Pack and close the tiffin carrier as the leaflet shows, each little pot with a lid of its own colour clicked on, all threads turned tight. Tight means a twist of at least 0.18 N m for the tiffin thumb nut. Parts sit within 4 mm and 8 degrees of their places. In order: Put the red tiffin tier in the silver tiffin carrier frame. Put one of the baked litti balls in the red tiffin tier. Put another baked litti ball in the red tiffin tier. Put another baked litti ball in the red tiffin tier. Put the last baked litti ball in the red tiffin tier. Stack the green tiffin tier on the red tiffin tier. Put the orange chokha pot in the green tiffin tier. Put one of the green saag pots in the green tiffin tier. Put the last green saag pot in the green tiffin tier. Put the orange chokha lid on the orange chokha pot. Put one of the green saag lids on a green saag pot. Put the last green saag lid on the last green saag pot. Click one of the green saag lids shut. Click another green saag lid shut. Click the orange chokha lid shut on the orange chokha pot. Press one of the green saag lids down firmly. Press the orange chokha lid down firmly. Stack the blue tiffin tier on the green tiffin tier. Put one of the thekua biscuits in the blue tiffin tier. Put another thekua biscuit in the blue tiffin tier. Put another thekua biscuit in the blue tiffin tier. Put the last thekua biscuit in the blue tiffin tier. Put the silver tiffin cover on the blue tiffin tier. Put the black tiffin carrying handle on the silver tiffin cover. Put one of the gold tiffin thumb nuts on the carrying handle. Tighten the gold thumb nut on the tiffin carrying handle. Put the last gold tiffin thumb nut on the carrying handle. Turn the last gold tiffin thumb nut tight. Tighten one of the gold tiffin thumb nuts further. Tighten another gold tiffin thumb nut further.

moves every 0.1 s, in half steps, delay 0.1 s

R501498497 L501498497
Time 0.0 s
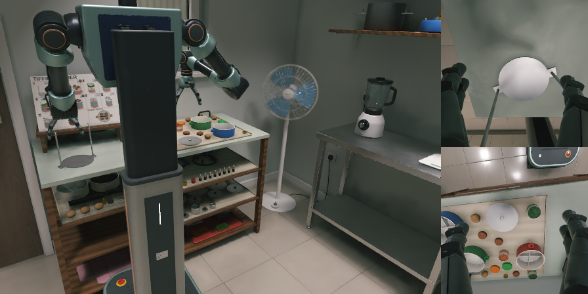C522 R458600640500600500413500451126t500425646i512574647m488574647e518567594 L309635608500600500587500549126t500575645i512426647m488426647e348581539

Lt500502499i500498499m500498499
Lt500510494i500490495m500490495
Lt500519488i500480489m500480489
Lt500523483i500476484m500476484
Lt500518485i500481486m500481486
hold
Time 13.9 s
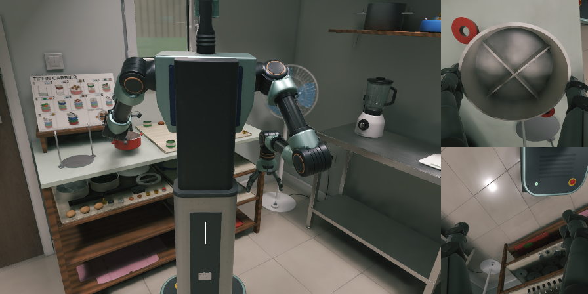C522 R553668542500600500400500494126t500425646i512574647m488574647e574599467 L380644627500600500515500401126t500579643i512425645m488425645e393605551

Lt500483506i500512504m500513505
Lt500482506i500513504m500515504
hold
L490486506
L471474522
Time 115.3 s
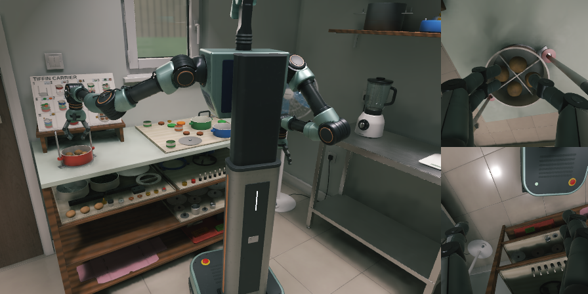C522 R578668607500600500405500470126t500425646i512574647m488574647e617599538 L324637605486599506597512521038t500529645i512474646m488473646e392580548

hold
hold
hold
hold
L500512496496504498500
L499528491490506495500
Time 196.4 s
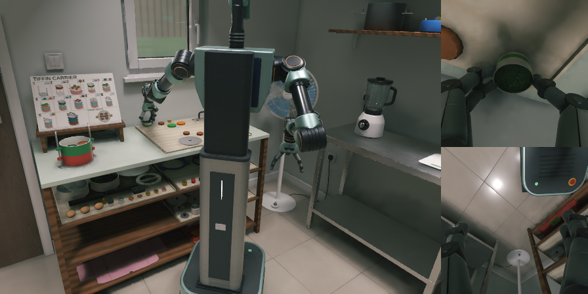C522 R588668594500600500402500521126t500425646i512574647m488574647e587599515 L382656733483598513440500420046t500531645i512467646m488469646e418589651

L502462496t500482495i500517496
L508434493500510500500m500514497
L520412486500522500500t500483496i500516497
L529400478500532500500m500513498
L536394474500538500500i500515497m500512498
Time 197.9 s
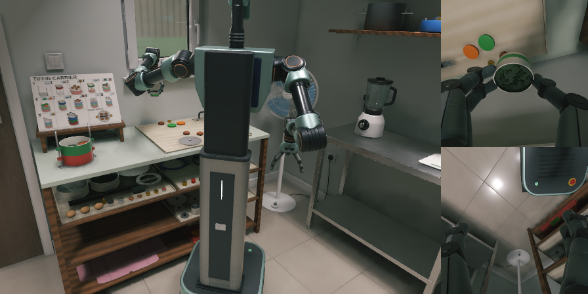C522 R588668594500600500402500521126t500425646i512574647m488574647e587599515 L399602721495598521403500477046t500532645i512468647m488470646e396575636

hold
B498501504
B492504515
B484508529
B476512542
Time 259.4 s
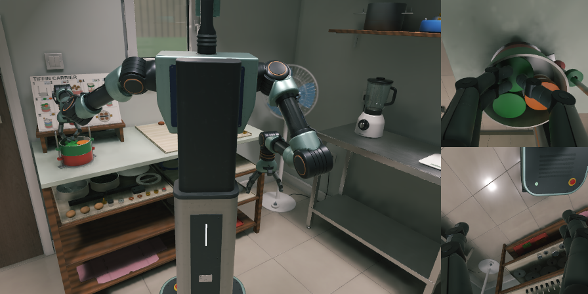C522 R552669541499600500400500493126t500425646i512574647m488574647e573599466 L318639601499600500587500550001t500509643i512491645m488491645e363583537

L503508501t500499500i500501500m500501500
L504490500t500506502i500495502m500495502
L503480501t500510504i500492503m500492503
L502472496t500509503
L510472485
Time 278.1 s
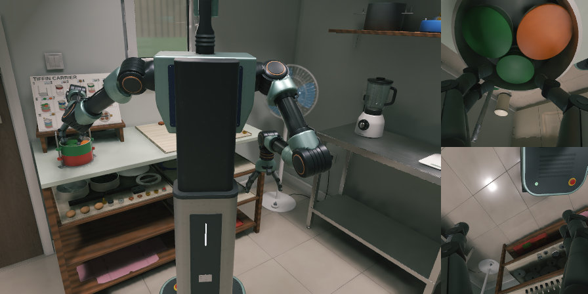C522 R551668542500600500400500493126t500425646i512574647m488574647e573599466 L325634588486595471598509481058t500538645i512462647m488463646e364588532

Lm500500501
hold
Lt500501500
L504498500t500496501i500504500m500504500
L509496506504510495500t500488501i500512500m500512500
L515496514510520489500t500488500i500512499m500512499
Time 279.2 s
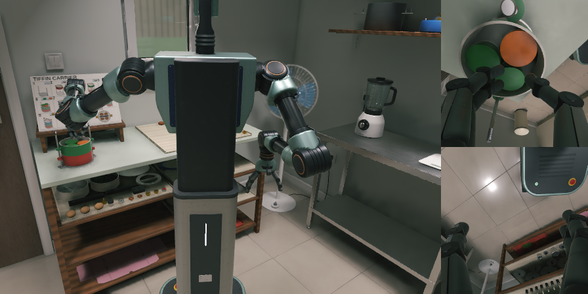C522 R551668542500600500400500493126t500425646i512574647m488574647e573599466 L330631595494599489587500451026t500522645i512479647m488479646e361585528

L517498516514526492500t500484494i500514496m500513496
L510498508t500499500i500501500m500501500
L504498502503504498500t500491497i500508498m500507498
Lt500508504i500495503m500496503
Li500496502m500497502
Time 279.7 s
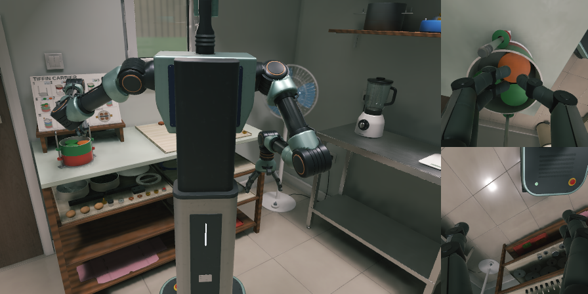C522 R551668542500600500400500493126t500425646i512574647m488574647e573599466 L334631600500600500574500433008t500512643i512487645m488486645e359584525

L501500497t500508503
L502516496
L502532496i500499500
L502534499
L502526499
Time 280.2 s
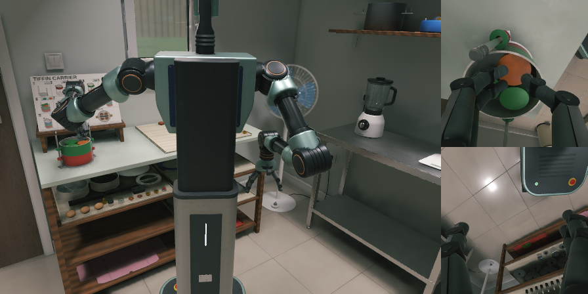C522 R551668542500600500400500493126t500425646i512574647m488574647e573599466 L334636599500600500574500433018t500518645i512483647m488483647e360586525

L501512497
L501502497
L498502497
hold
hold
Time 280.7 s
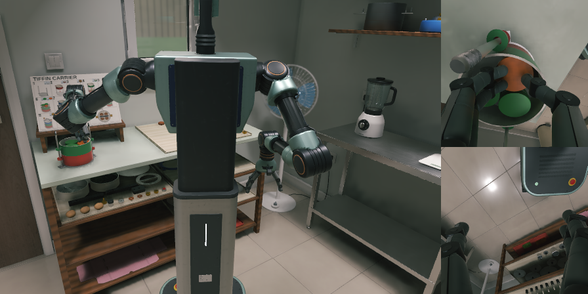C522 R551668542500600500400500493126t500425646i512574647m488574647e573599466 L334638599500600500574500433018t500518645i512483646m488483646e361586525

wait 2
L500490496t500502500i500498500m500498500
L500474496m500497500
L501452497m500498500
L502436499
L504430500m500501500
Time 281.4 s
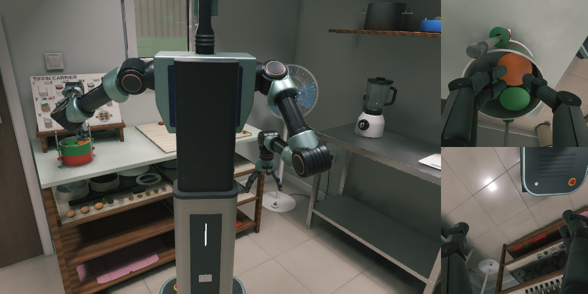C522 R551668542500600500400500493126t500425646i512574647m488574647e573599466 L333633599500600500574500433021t500520645i512481647m488481646e359584524

L502436499
L502464499
L502488499
hold
hold
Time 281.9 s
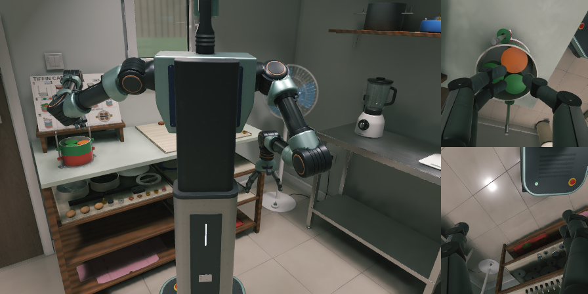C522 R551668542500600500400500493126t500425646i512574647m488574647e573599466 L333621599500600500574500433021t500520645i512481647m488482646e357579525

L515478493500504500500t500509500i500491500m500491500
L530456491500512500500t500517500i500483500m500482500
L547444493500522500500t500524500i500476500m500475500
L563448497500532500500t500526500i500473500m500473500
L568480508500538500500t500527500i500472500m500472500
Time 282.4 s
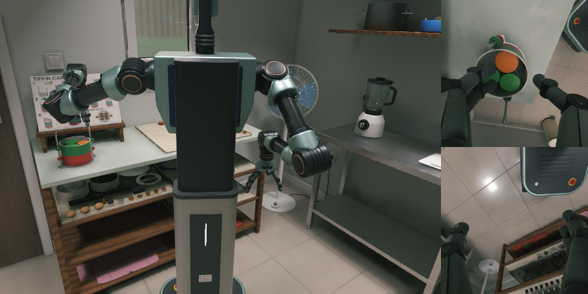C522 R551668542500600500400500493126t500425646i512574647m488574647e573599466 L341613598500600500566500425059t500539646i512463647m488463647e355576523

L564518520500540500500t500527500i500474500m500475500
L546558533500536500500t500524499i500472497m500472497
L528586539500528500500t500524493i500473492m500473492
L509598539500520500500t500518493
L492592537500510500500t500512494
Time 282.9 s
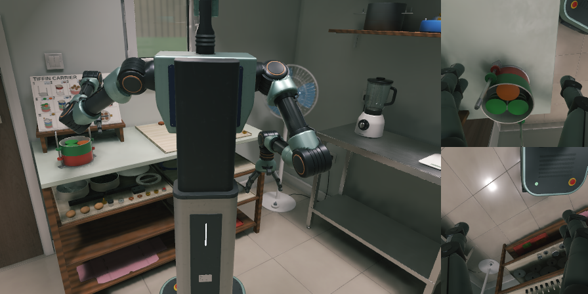C522 R551668542500600500400500493126t500425646i512574647m488574647e573599466 L353625606500600500539500408126t500578643i512421643m488421643e363589530

L486572527t500507497
L489548516
L494522506501500502500t500500499
L498504501t500499500
hold
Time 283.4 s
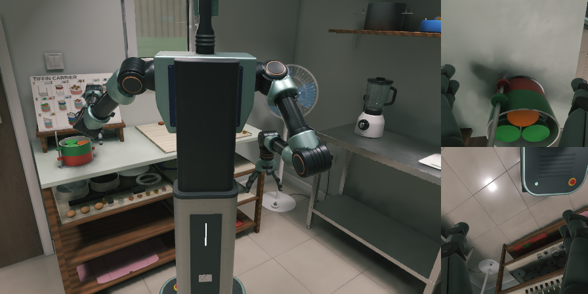C522 R551668542500600500400500493126t500425646i512574647m488574647e573599466 L350640611500600500536499407126t500587638i512415640m488415640e372596536

hold
hold
B503496495
B509489487
B516480479
B523472471
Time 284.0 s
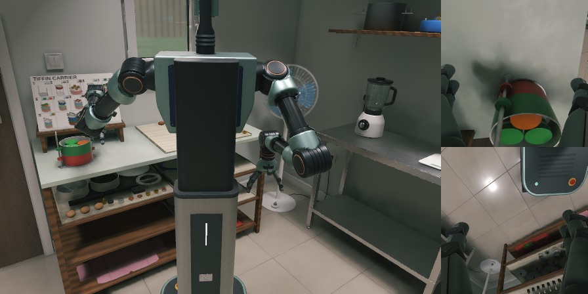C522 R553668542500600500400500495126t500425646i512574647m488574647e575599466 L353640615500600500534500406126t500587638i512415640m488415640e374596540

B528465463
B532459455
B535454450
B538451447
B540448443
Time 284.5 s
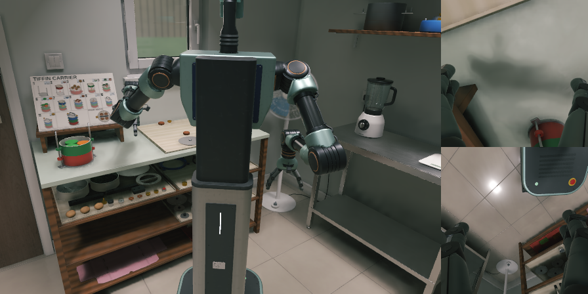C522 R582668549500600500401500511126t500425646i512574647m488574647e593599471 L398640654500600500518500402126t500587638i512415640m488415640e410596581

B540447442
B541446442
B539448445
B536452448
B534456452
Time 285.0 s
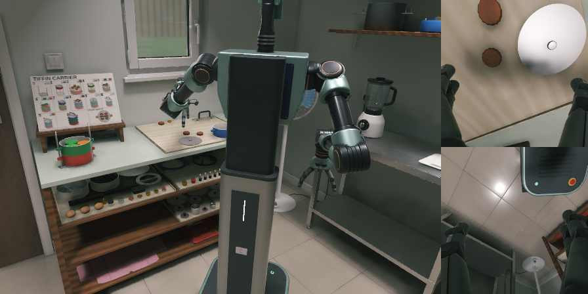C522 R620669550500600500405500532126t500425646i512574647m488574647e612599471 L463640693499600499497499400126t500587638i512415640m488415640e457596618

B531461456
B525467464
B520475472
B514483481
B508490488
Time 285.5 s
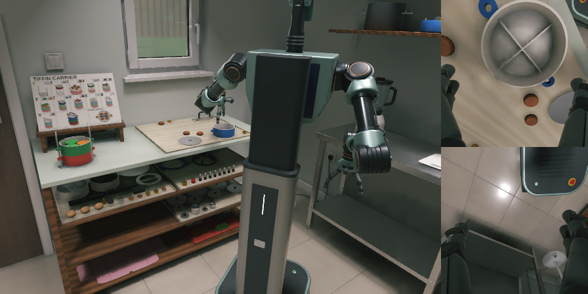C522 R643669546499600500410499545126t500425646i512574647m488574647e623599469 L506640708499600500483500401126t500587638i512415640m488415640e485596633

hold
hold
hold
hold
hold
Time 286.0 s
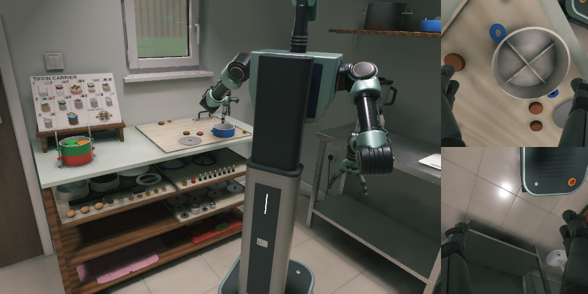C522 R645668545500600500411500546126t500425646i512574647m488574647e624599469 L511640710500600500481500402126t500587638i512415640m488415640e490596635

hold
hold
hold
L495508484
L493522469
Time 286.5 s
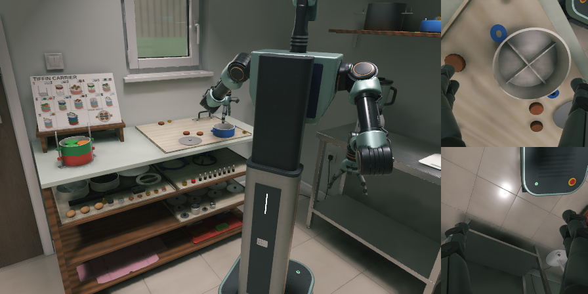C522 R646668545500600500411500546126t500425646i512574647m488574647e624599469 L511640710500600500481500402126t500587638i512415640m488415640e490596635

L491536461500498500500
L490544464
L494542478
L498532492
L501518497
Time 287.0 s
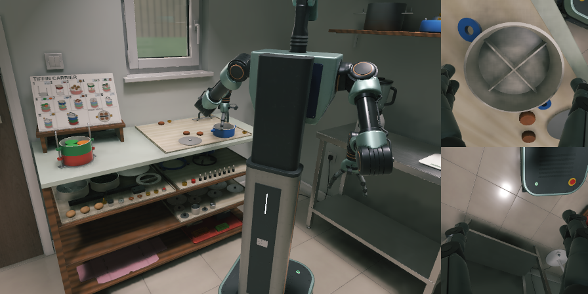C522 R646668545500600500411500546126t500425646i512574647m488574647e624599469 L509650703500600500482500402126t500587638i512415640m488415640e484598628

hold
hold
hold
Lt500491505i500508505m500507504
Lt500488507i500512507m500510507
Lt500488506i500512506m500510506
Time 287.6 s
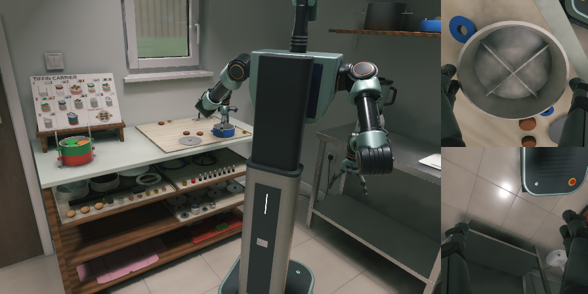C522 R646668545500600500411500546126t500425646i512574647m488574647e624599469 L509652702500600500482500402126t500583641i512418642m488418641e485599627

Li500505503m500508504
Lt500501499i500501500m500500499
Lt500495502i500506502m500504501
Lt500488504i500512504m500509503
Lt500487505i500511504
L499486498t500485506i500513505m500511505
L498462501
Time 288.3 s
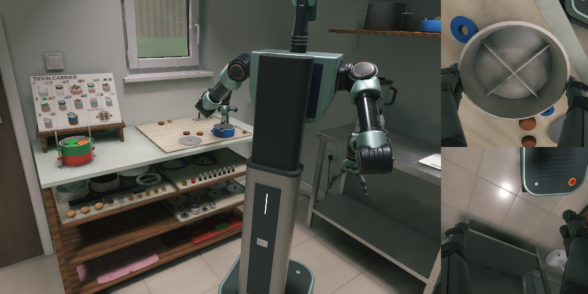C522 R646668545500600500411500546126t500425646i512574647m488574647e624599469 L509652702500600500482500402126t500577644i512424645m488423644e485599627

L491432512502502499500m500511504
L475406529502506499500t500485505
L463394543500510500500
L453392554500512500500
L449396559500512500500
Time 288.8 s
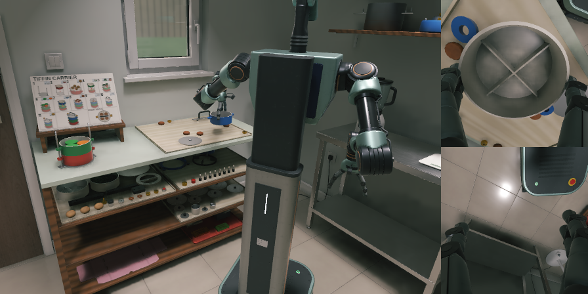C522 R646668545500600500411500546126t500425646i512574647m488574647e624599469 L502628712500600500476500403126t500577644i512424645m488424645e483588637

L446396561501512502500
L449404559501512502500
L451408558501512502500
L458420551501510502500
L469440537501508502500
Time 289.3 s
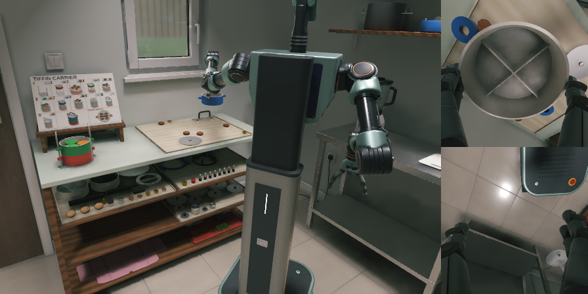C522 R646668545500600500411500546126t500425646i512574647m488574647e624599469 L489605727501600500466500406126t500577644i512424645m488424645e491574650

L478458525501506502500
L492480510
hold
hold
L501496497501500502500 B498502502
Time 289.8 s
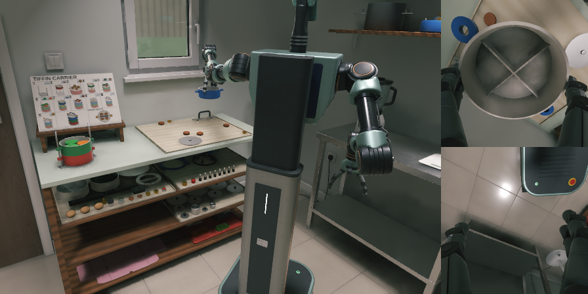C522 R646668545500600500411500546126t500425646i512574647m488574647e624599469 L485599732500600500463500407126t500577644i512424645m488424645e497563657

B493506509
B485514519
B477521530
B469528540
B462533548
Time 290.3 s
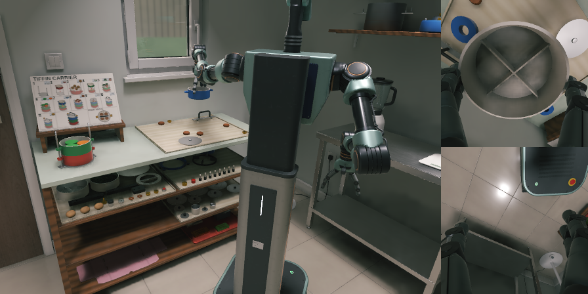C522 R633669547499600500408500538126t500425646i512574647m488574647e618598469 L457598719499600500471500404126t500577644i512424645m488424645e474563645

B457538554
B453541560
B452542562
Lm500509503 B449543565
B450542563
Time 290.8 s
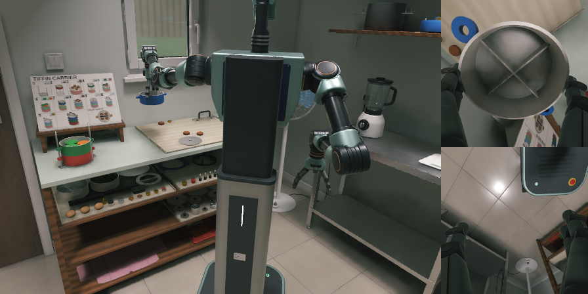C522 R602668548500600500402500519126t500425646i512574647m488574647e606599469 L395599681500600500491500400126t500577644i512424645m488424645e433563617

B454539559
B457537555
B462534549
B469528540
B477521531
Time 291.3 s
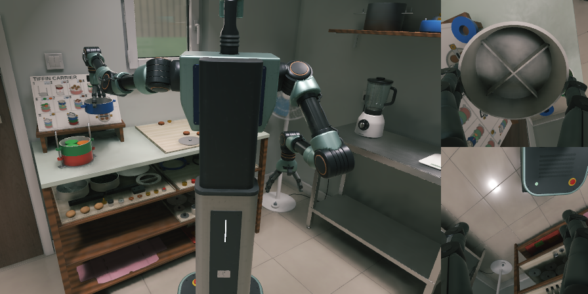C522 R570668541500600500400500497126t500425646i512574647m488574647e589599465 L338598625500600500513500401126t500577644i512424645m488424645e386563566

B485514520
B494506509
hold
hold
hold
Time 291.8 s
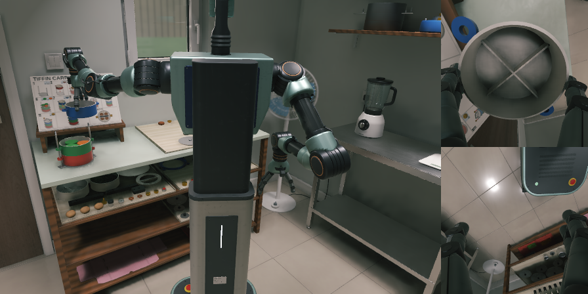C522 R565668540500600500400500493126t500425646i512574647m488574647e587599464 L331598615500600500517500401126t500577644i512424645m488424645e380563557

hold
hold
hold
hold
hold
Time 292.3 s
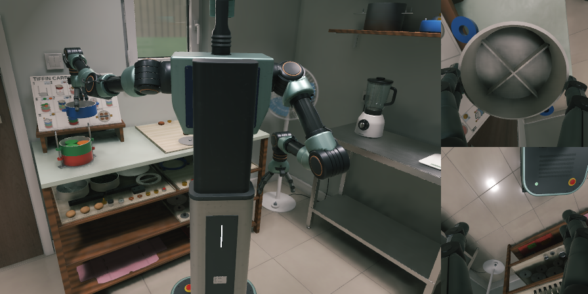C522 R565668540500600500400500493126t500425646i512574647m488574647e586599464 L330598615500600500517500401126t500577644i512424645m488424645e380563557

hold
L495504473
L487516444
L479530419499502498500
L477538411
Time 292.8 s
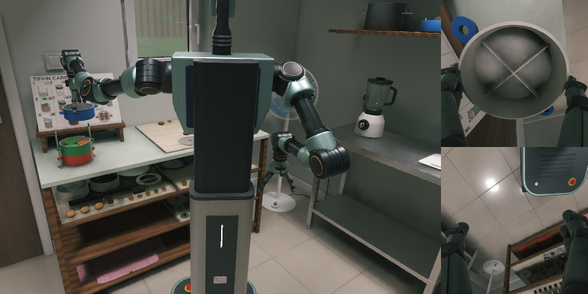C522 R565668540500600500400500493126t500425646i512574647m488574647e587599464 L329601608500600500517500401126t500577644i512424645m488424645e377567551

L484544430
L493544462
L500542484
L502534496
L503520498
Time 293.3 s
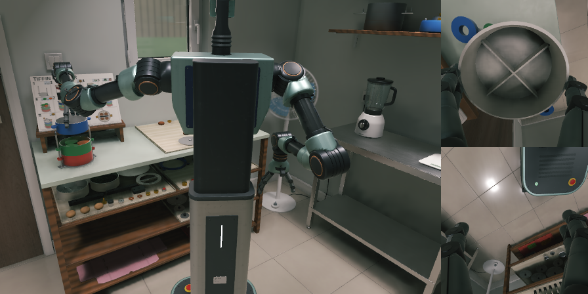C522 R565668540500600500400500493126t500425646i512574647m488574647e587599464 L325615596500600499516499401126t500577644i512424645m488424645e370573533

hold
hold
hold
hold
hold
L502506499
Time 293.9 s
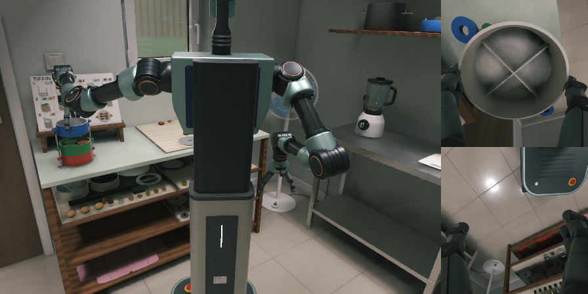C522 R565668540500600500400500493126t500425646i512574647m488574647e586599464 L325616596501600499516499401126t500577644i512424645m488424645e370573532

L501514497500502500500
hold
hold
hold
hold
hold
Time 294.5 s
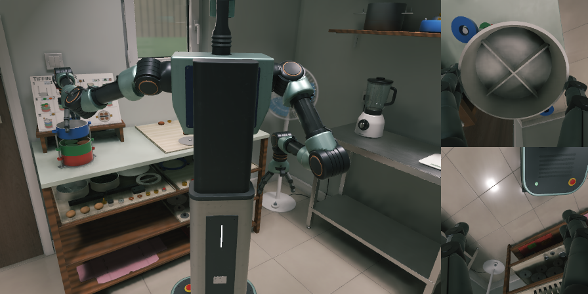C522 R565668540500600500400500493126t500425646i512574647m488574647e587599464 L325618596501600499515499401126t500577644i512424645m488424645e370574532

hold
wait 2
L503512498
L503528498
L503532498
L503526498
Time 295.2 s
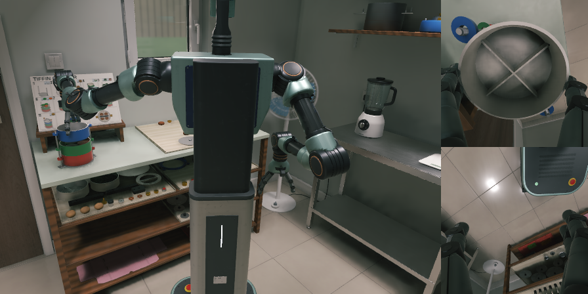C522 R565668540500600500400500493126t500425646i512574647m488574647e586599464 L325623596501600499515499401126t500577644i512424645m488424645e371575532

L503518498
L503512498
L503504498
hold
L502496499
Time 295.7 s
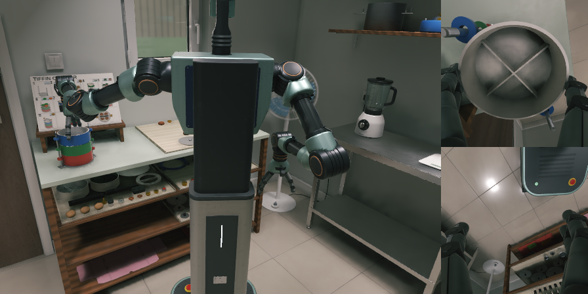C522 R565668540500600500400500493126t500425646i512574647m488574647e586599464 L325627596501600499515499401126t500577644i512424645m488424645e371577532

hold
Lt500488504i500510504m500507503
Lt500496501i500503501m500502501
Lt500501500i500499500m500499500
Lt500502499i500498499m500498499
Lt500503499i500497498m500497498
